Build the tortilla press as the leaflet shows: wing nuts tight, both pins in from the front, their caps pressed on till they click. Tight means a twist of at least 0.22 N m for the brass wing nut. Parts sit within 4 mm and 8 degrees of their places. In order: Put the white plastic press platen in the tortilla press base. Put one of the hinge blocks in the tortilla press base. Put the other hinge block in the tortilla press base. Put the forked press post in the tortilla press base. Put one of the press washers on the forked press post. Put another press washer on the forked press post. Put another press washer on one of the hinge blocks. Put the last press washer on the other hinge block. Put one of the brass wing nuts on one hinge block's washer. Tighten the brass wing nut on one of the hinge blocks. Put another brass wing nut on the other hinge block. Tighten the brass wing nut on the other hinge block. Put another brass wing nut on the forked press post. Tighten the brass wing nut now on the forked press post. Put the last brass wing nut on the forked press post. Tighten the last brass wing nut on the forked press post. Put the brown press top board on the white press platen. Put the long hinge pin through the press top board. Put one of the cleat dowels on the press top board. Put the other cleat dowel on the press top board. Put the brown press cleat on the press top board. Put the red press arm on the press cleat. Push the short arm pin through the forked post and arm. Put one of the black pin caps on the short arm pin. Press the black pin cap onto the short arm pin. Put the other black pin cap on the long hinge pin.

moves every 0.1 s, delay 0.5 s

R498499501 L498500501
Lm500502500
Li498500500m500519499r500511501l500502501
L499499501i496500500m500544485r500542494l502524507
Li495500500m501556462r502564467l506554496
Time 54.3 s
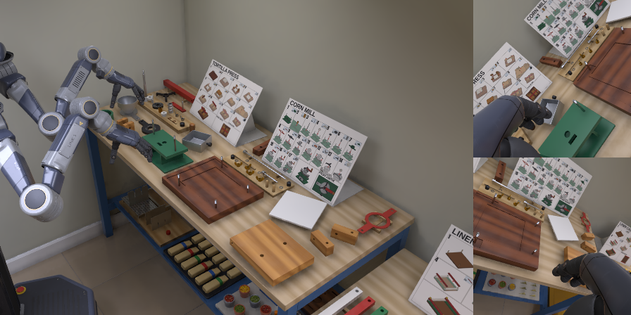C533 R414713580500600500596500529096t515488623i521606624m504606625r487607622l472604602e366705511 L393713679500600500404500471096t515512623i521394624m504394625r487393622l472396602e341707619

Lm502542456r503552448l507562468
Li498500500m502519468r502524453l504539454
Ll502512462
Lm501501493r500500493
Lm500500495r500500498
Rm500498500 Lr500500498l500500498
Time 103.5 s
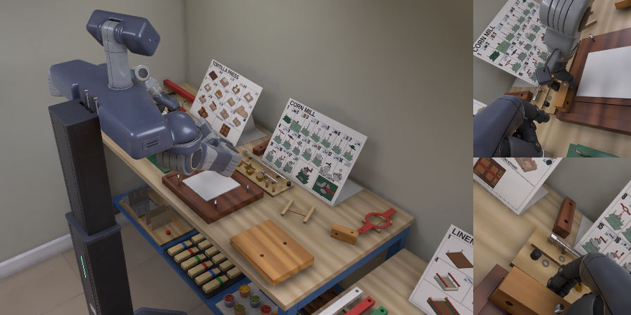C533 R486776673498600503577499563026t515526624i523567625m507567625r490542556l478542551e492714580 L433740687500600500401500512071t515513623i515397625m506456574r490460566l478461560e340681656

R500500498501498500500
R500500498500496500500
R499499498500496500500
R499500498500499500500
R500500499500503500500
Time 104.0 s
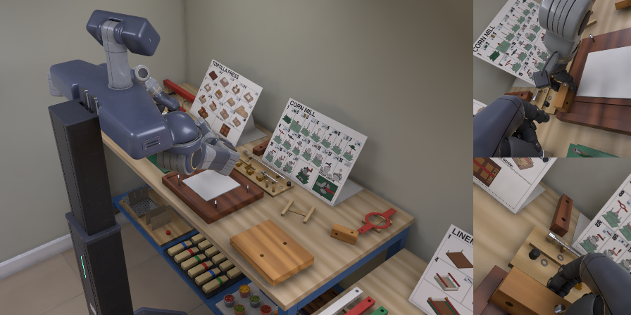C533 R486776673499600503580499560026t515526624i523566625m507567625r490542556l478542551e490714581 L433740687500600500401500512071t515513623i515397625m506456574r490460566l478461560e340681656

R500500499
R499500499500502500500
R500501498
R500501498501499500500
hold
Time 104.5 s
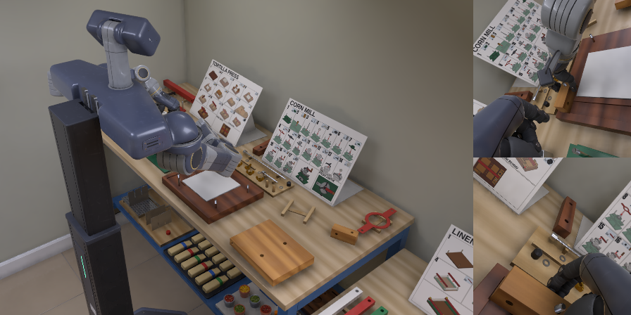C533 R486777673499600503579499562026t515526624i523567625m507567625r490542556l478542551e491714580 L433740687500600500401500512071t515513623i515397625m506456574r490460566l478461560e340681656

hold
R500496498
R500493499
R500494499
hold
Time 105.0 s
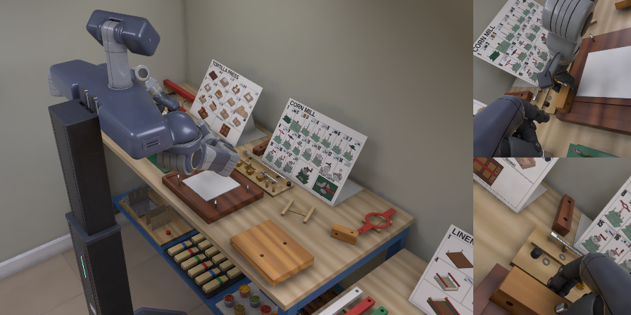C533 R486778673499600503579499561026t515526624i523567625m507567625r490542556l478542551e490714580 L433740687500600500401500512071t515513623i515397625m506456574r490460566l478461560e340681656

hold
R500499498500497501500
R500499498501495501500
R500499498501498501500
R500500498500503501500
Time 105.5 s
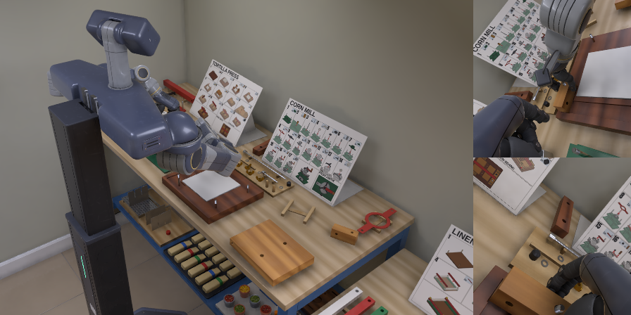C533 R486776673499600503579499561026t515526624i523567625m507567625r490542556l478542551e491714580 L433740687500600500401500512071t515513623i515397625m506456574r490460566l478461560e340681656

R499500499500506500500
R499500499500505500500
R500500499500501500500
R500500498501497500500
R500500498501494500500
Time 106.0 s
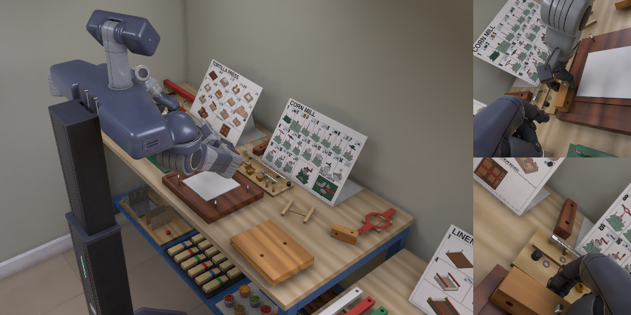C533 R487776673497600504578500563026t515526624i523567625m507567625r490542556l478542551e492715579 L433740687500600500401500512071t515513623i515397625m506456574r490460566l478461560e340681656

R500500498500495500500
R500500498500499500500
R499500498500503500500
R499500499500504500500
R500500499500503500500
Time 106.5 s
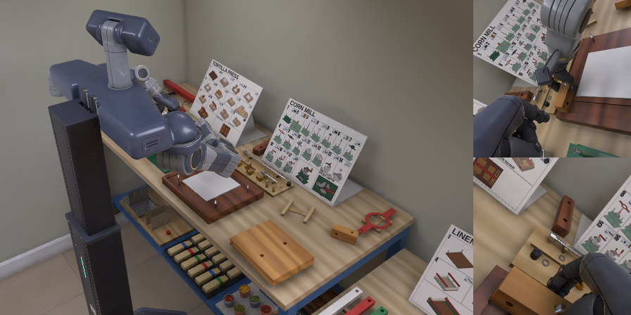C533 R486777673498600504577499563026t515526624i523567625m507567625r490542556l478542551e492715579 L433740687500600500401500512071t515513623i515397625m506456574r490460566l478461560e340681656

R500500498500501500500
R500501498500499500500
R500501498500498500500
hold
hold
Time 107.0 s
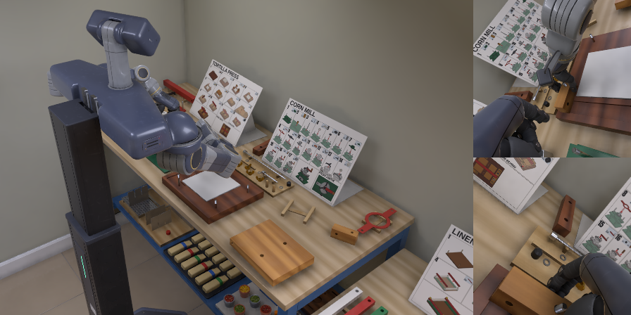C533 R486777673498600504579500561026t516526624i523567625m507567625r490542556l478542551e491715580 L433740687500600500401500512071t515513623i515397625m506456574r490460566l478461560e340681656

R500496498
R500493498
hold
hold
hold
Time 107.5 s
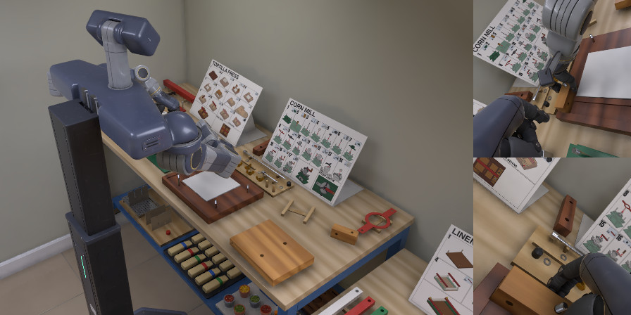C533 R486778673498600504578500563026t516526624i523567625m507566625r490542556l478542551e491715579 L433740687500600500401500512071t515513623i515397625m506456574r490460566l478461560e340681656

R500498499501496499500e504498499
R500499500502494499500
R500499499501498500500
R500500498501504500500
R500500499501507500500
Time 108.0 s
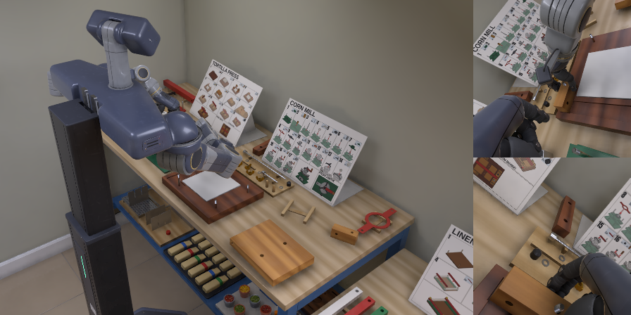C533 R486776673498600503578500562026t516526624i523567625m507567625r490542556l478542551e491715579 L433740687500600500401500512071t515513623i515397625m506456574r490460566l478461560e340681656

R500500499500507500500
R500499499500501500500
R500500498500495499500t505538484i499480492m498481492r500501500
R500500498500493500500
R500500498500494500500
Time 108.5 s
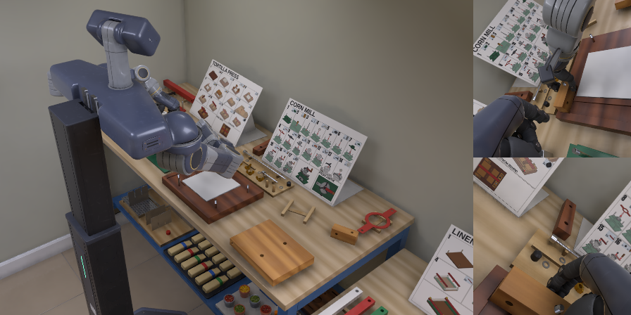C533 R487777673498600505578498562026t515526624i523567625m507567625r490542556l478542551e492715579 L433740687500600500401500512071t515513623i515397625m506456574r490460566l478461560e340681656

R500500499501499500500i497481494m499482493
R499500499501504500500
R499500499500505500500
R500500499500504500500
R500500499500501500500
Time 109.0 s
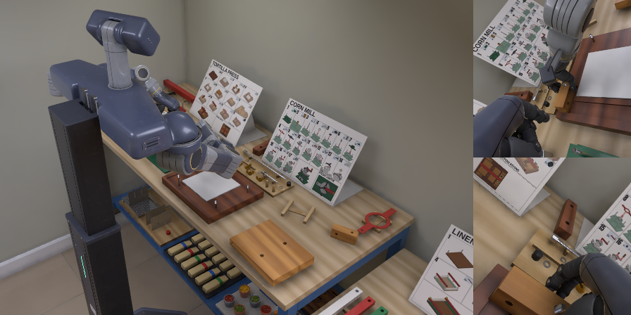C533 R487777673498600505575498566026t517526624i525566625m505566625r490543556l478542551e493715578 L433740687500600500401500512071t515513623i515397625m506456574r490460566l478461560e340681656

R500501498500498500500
hold
hold
hold
R500497499
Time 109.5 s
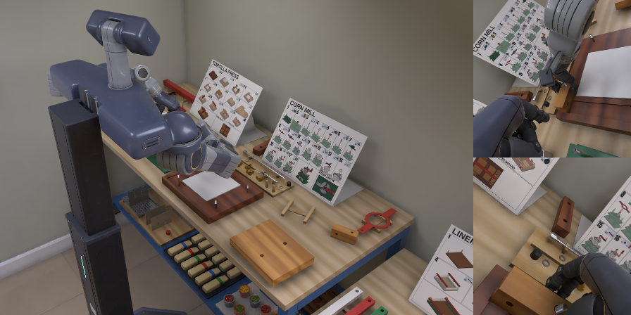C533 R486777674499600505579498562026t515526624i525566626m504566625r490543556l478542551e491715579 L433740687500600500401500512071t515513623i515397625m506456574r490460566l478461560e340681656

R500494498
hold
hold
R500498499i497480493m501483493
hold
hold
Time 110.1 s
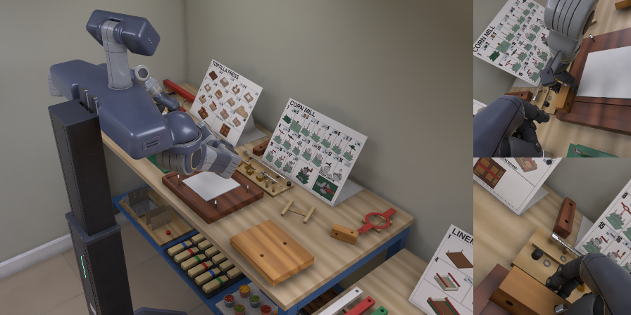C533 R486777674499600505578498563026t516526624i525567626m504566625r490543556l478542551e492715579 L433740687500600500401500512071t515513623i515397625m506456574r490460566l478461560e340681656

Rm499482492
R499498499500498500500
R499498498499495499500
R499498498499497499500
R499499498500503500500
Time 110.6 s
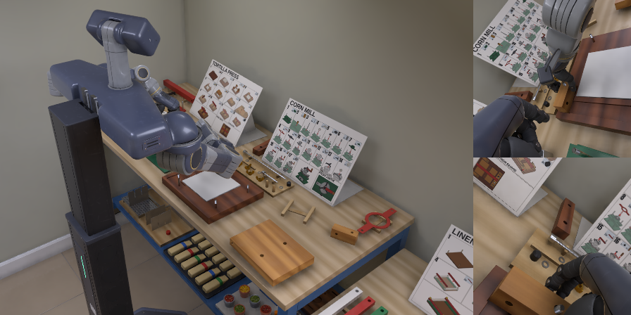C533 R487776673499600505578498563026t516526624i525566626m506567625r490543556l478542551e492715579 L433740687500600500401500512071t515513623i515397625m506456574r490460566l478461560e340681656

R499499498500508500500
R500500498500510500500
R500500499
R500500499500497500500
R500500498500492500500e507499497
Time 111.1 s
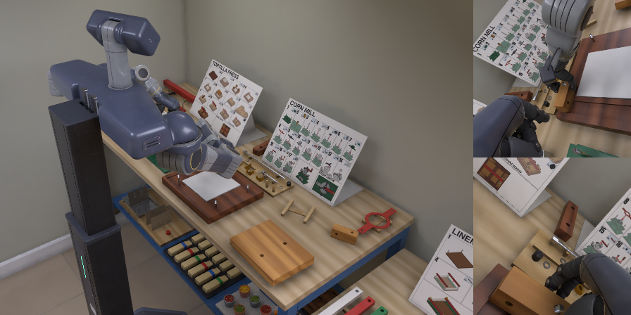C533 R486776673499600503575498566026t516526624i525566626m505567625r490543556l478542551e492715579 L433740687500600500401500512071t515513623i515397625m506456574r490460566l478461560e340681656

R500500498500491500500
hold
R499500498500502500500
R498500498500506500500i496479492
R499500499500506500500
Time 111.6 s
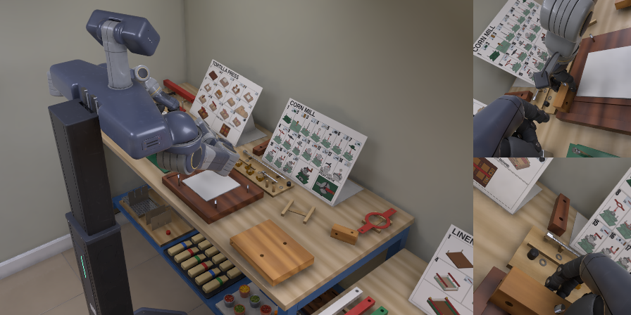C533 R486776673500600503579498561026t516526624i525566626m505566625r490543556l478542551e491714580 L433740687500600500401500512071t515513623i515397625m506456574r490460566l478461560e340681656

hold
R500501498501499500500
R500501498501497500500
hold
hold
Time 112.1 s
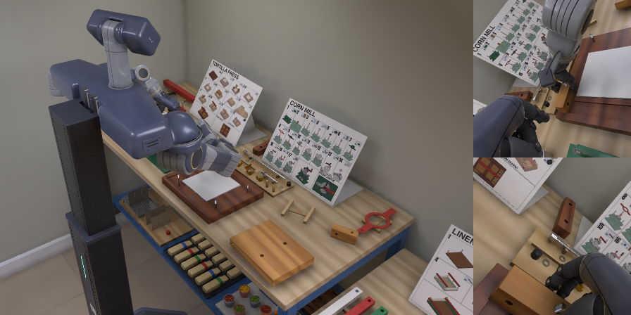C533 R486777673500600503579498561026t516526624i525566626m505566625r490543556l478542551e490714581 L433740687500600500401500512071t515513623i515397625m506456574r490460566l478461560e340681656

hold
Rt502520495i498489497m500491497
Rt501500500i500499500m500499500
Rt500499500i500502500m500501500
Rt500498500i500503500m500503500
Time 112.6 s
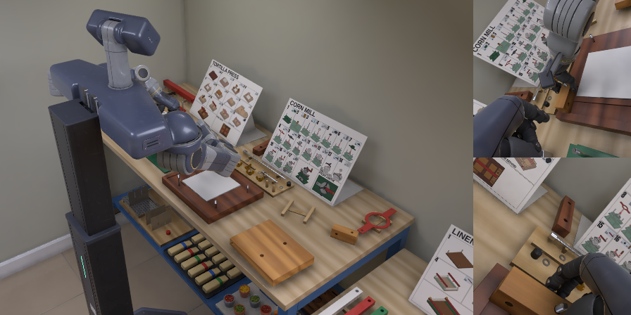C533 R486778673500600504578498562026t515525624i525566625m505566625r490543556l478542551e491714580 L433740687500600500401500512071t515513623i515397625m506456574r490460566l478461560e340681656

Rt500497500i500504500m500504500
Rt500493500i500507500m500508500r500499502l500499501
Rt500493500i499507500m500508500r500500504l501498505
Rt500496500m501505500r500499505l500499503
Rr500499503l501498504
Rr500497504l501498503
R500493498t500501500r500498504
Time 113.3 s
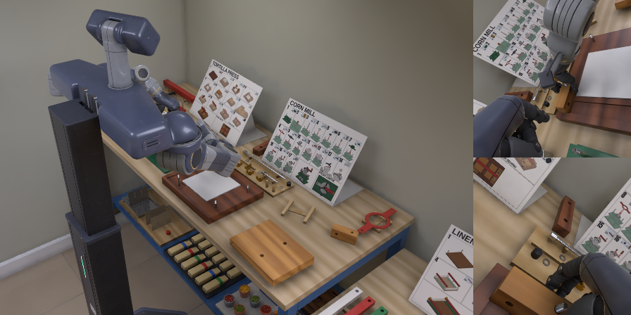C533 R486778673500600504578498562036t515521625i525572626m505572626r490543556l478542551e491714580 L433740687500600500401500512071t515513623i515397625m506456574r490460566l478461560e340681656

R500481498r500499504l500500502
R500474499
R500474499r500500502l500500501
R500481499l501500502
R500491498
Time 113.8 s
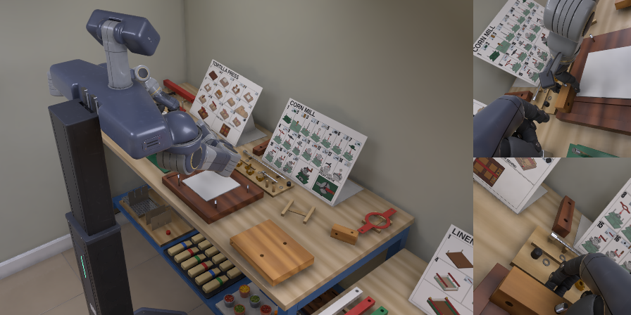C533 R486777673500600504578498562045t515517625i524576626m506577626r490540563l479538557e491714580 L433740687500600500401500512071t515513623i515397625m506456574r490460566l478461560e340681656

hold
hold
R510499489500499500500i500499500m500499500
R522499479500498500500e523506481
R532500470500497500500
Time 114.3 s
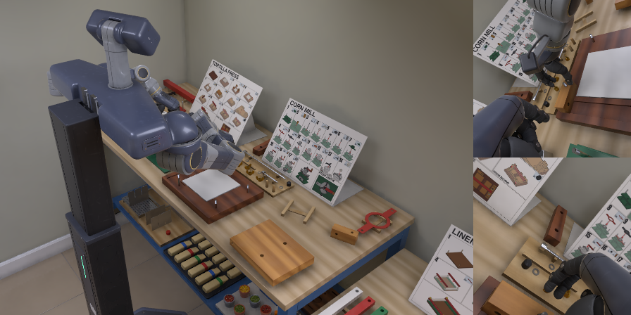C533 R486766673500600504578498562044t515517625i524576626m506577626r490540566l479538559e494712580 L433740687500600500401500512071t515513623i515397625m506456574r490460566l478461560e340681656

R537500465499496500500
R539500462499496500500
R539499463499497500500e524510459
R538499464500497500500e521507460
R538500464500496500500e517506459
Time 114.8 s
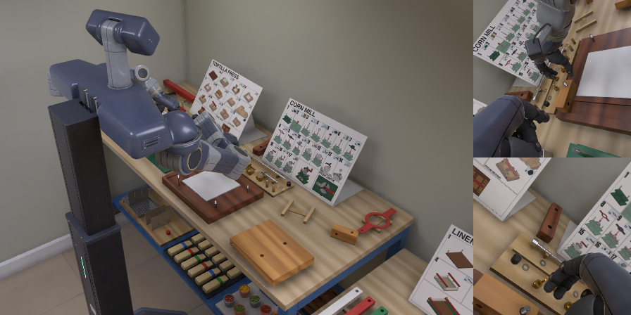C533 R495766666500600504577498564044t515517625i524576626m506576626r490540566l479539560e502715572 L433740687500600500401500512071t515513623i515397625m506456574r490460566l478461560e340681656

R539500463499496500500e514506459
R539499463499496500500e511504460
R539500463499496500500e508503461
R539500463500496500500e506501462
R539500463500496500500e505499464
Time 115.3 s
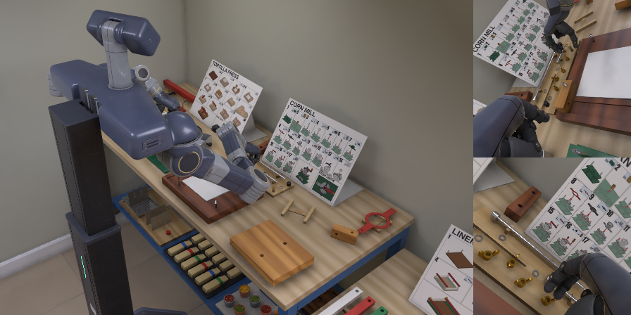C533 R516766646500600503572498569044t515517625i524576626m506576626r490540566l479539560e514721548 L433740687500600500401500512071t515513623i515397625m506456574r490460566l478461560e340681656

R539500463499497500500e504497466
R539500463499497500500e503495469
R539500464500496500500e502494471
R539500464500496500500e502493473
R539501463500496500500e502492476
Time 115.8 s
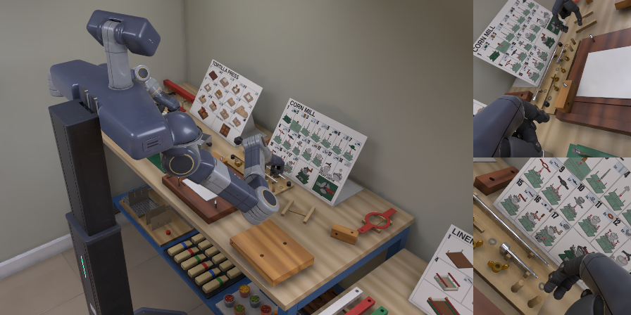C533 R537767626500600502566499575044t515517625i524576626m506576626r490540566l479539560e518722526 L433740687500600500401500512071t515513623i515397625m506456574r490460566l478461560e340681656

R539501463500496500500e502491478
R539501463499497500500e502491482
R539501463499497500500e502491485
R538501464500496500500e503491488
R539501463500496499500e503491492
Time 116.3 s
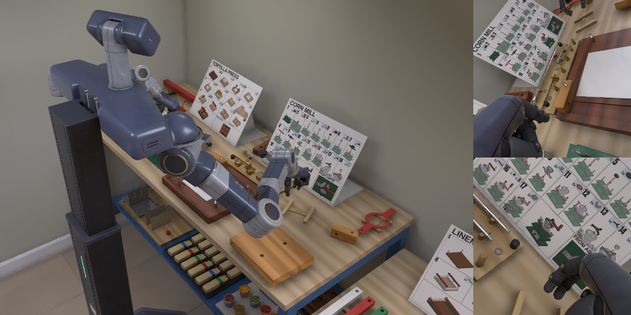C533 R559767607499600501561499579044t515517625i524576626m506576626r490540566l479539560e519719510 L433740687500600500401500512071t515513623i515397625m506456574r490460566l478461560e340681656

R539501463500496499500e504492496
R538501464500496500500e505492500
R536502466499496500500e507492505
R529502472499497499500e507492507
R521502479500498499500e506494506
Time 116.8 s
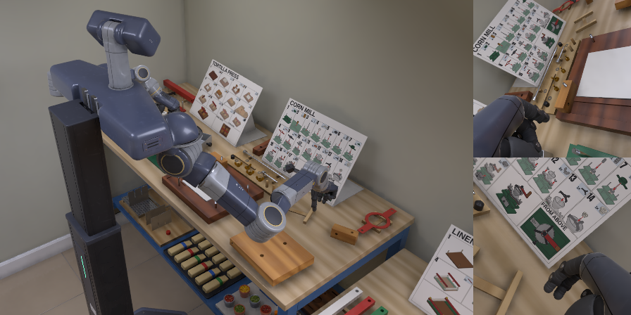C533 R580768587499600500555500583044t515517625i524576626m506576626r490540566l479539560e520714502 L433740687500600500401500512071t515513623i515397625m506456574r490460566l478461560e340681656

R511500489
R502499496
hold
hold
hold
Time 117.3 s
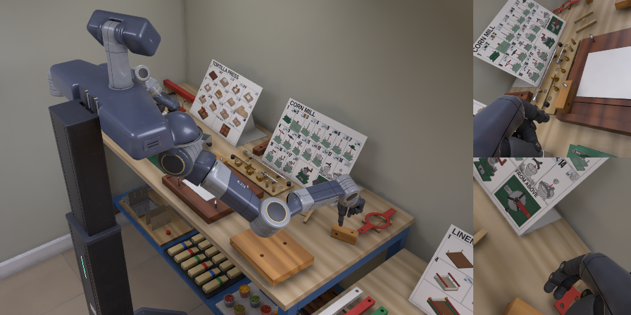C533 R598769571500600500550500586044t515517625i524576626m506576626r490540566l479539560e523710504 L434740687500600500401500512071t515513623i515397625m506456574r490460566l478461560e340681656

hold
R499500500
R499500501
hold
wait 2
R500514498
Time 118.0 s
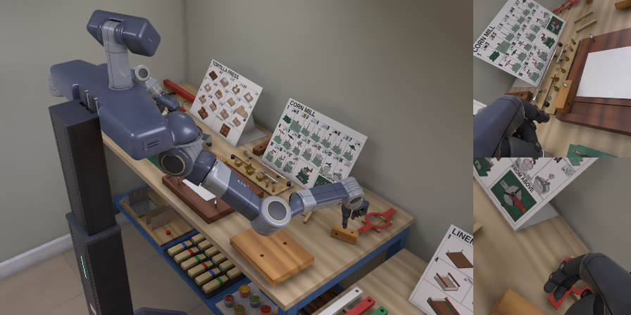C533 R599769570500600500550500586044t515517625i524576626m506576626r490540566l479539560e524710504 L434740687500600500401500512071t515513623i515397625m506456574r490460566l478461560e340681656

R500528498
R499531499
R499524500500499500500
R499514499
hold
hold
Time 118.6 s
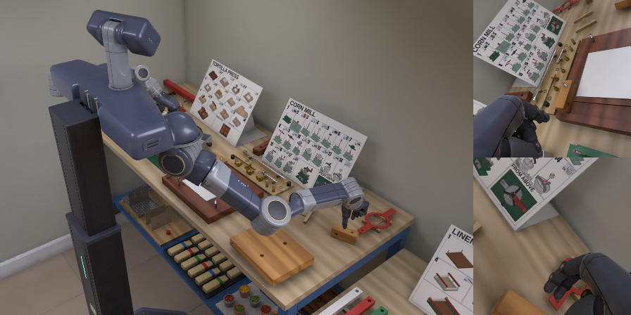C533 R599774570500600500550500587044t515517625i524576626m506576626r490540566l479539560e523712506 L433740687500600500401500512071t515513623i515397625m506456574r490460566l478461560e340681656

hold
hold
hold
Rt500505500i500494500m500494500
hold
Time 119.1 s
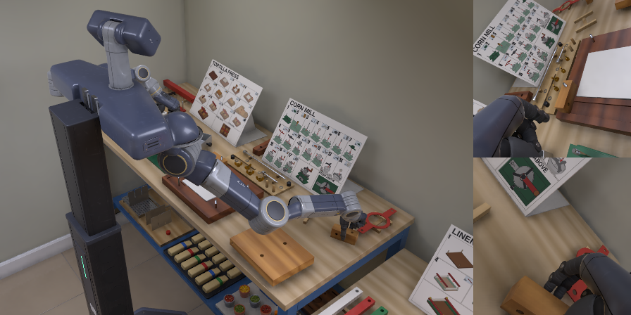C533 R599782570500600500549500587044t515517625i524576626m506576626r490540566l479539560e522715510 L434740687500600500401500512071t515513623i515397625m506456574r490460566l478461560e340681656

Rt500505500i500494500m500494500
Rt499505500i500494500m500494500
Rt499504500i500494500m500494500
Rt500505500i500493500m500494500
Rt501509498i499495499m500496498r500500499l500500499
Rt502525492i498489496m499490495r500500497l500500498
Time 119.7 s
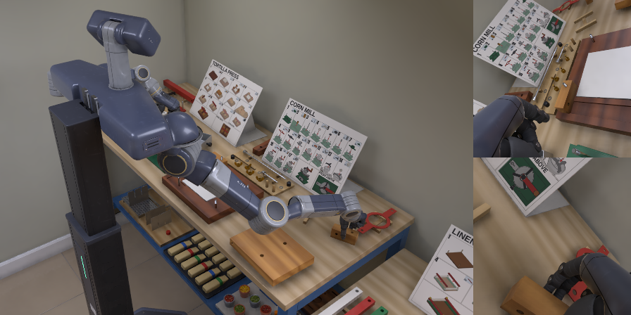C533 R599782570500600500549500587034t516522625i524570626m506570626r490540566l479539560e522715510 L434740687500600500401500512071t515513623i515397625m506456574r490460566l478461560e340681656

Rt504538484i497483493m499484491l501500497
Rt505540482i497480492m499482491r500500497
R498492500t505540483i497478492m499480491r500500497l501501497
R496480501500501500500r500500497
R487472505500502500500r500500497l500500498
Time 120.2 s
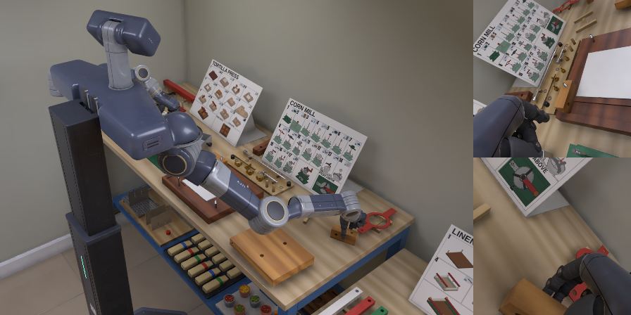C533 R599782570500600500549500587027t515524625i524566626m506566626r490540565l479539559e522715510 L433740687500600500401500512071t515513623i515397625m506456574r490460566l478461560e340681656

R472471512500503500500r500500497l500500498e494497476
R461474517500504500500e491499475
R456477519500505500500r500501497l500501498
R455480521500505500500
R454481522500504501500
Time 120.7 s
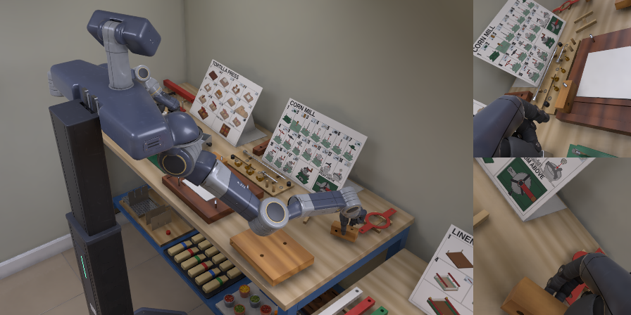C533 R597776571500600500551500586026t515526624i523566626m504566625r490540561l479539555e522714505 L434740687500600500401500512071t515513623i515397625m506456574r490460566l478461560e340681656

R454483521500504501500t504540483r500501499l500501499
R454485521500505500500e496506500
R453488521500505500500e497506504
R453489521500505501500r499501499l500501499e497508509
R452490522500505501500e498510514
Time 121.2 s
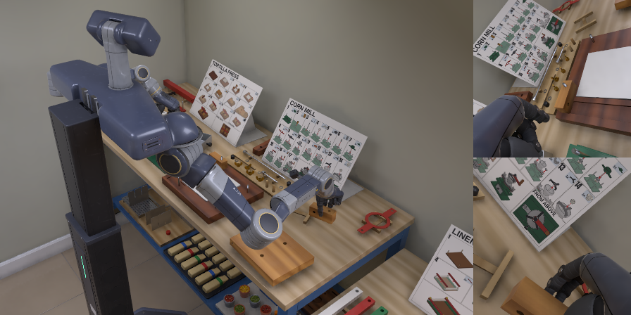C533 R574764582500600499558500582026t515525624i523566626m504566625r490541557l479540552e516716495 L433740687500600500401500512071t515513623i515397625m506456574r490460566l478461560e340681656

R452492522500504501500e500510517
R452493522500504500500e500510521
R452494521500505500500t503540483m501481492r500501500e500510525
R452495521500505500500e501509529
R452497521500504501500e501509533
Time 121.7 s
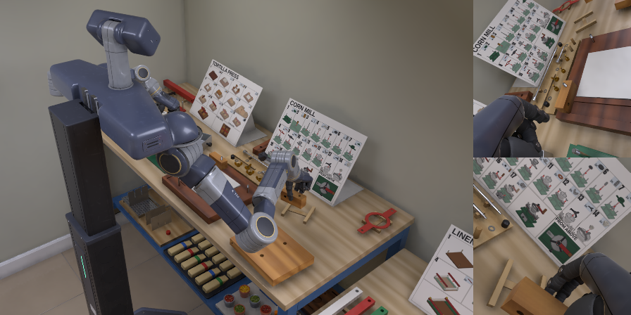C533 R548757594500600499565500576026t515525624i523566626m504566625r490542556l478542551e514720499 L433740687500600500401500512071t515513623i515397625m506456574r490460566l478461560e340681656

R452498521500504501500e500508536
R453498521500505500500e499506540
R452498521500505500500e496505543
R453498521500504500500e494504545
R458499519500504500500e492502541
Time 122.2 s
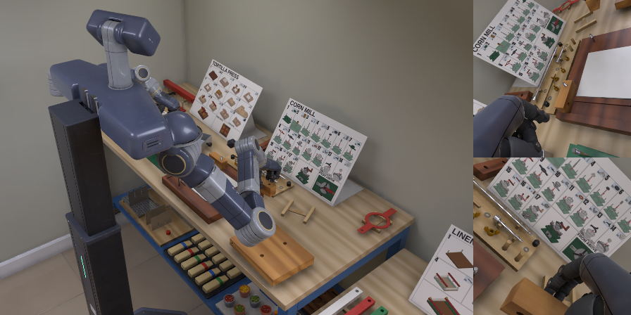C533 R522754606500600500571500570026t514526624i523566625m506566625r490543556l478542551e514726513 L433740687500600500401500512071t515513623i515397625m506456574r490460566l478461560e341681656

R467500514500503500500e492500532
R479499508e495500520
R492499502e498500509
Re500500502
hold
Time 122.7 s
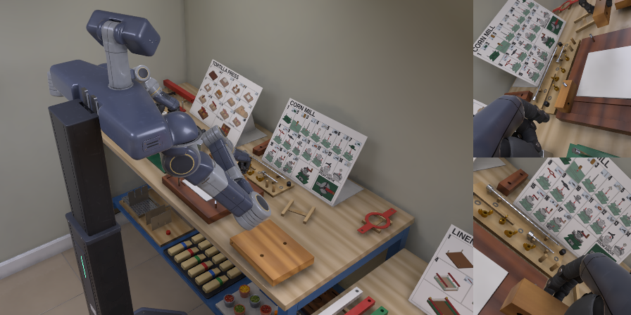C533 R497754618500600499577500564026t514526624i523566625m507566625r490543556l478542551e511728535 L433740687500600500401500512071t515513623i515397625m506456574r490460566l478461560e341681656

hold
Rt506539482m499480491
hold
R499500499500501500500 B497506500
B491517500
